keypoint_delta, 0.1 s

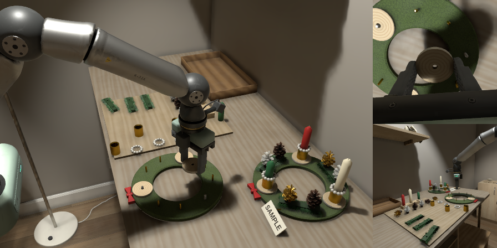R 9 591 662, 0 100 0, 69 0 -73, 54. Camera 1572, -1 57 82, 100 1 0

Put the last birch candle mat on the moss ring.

R523518460505500495498500502
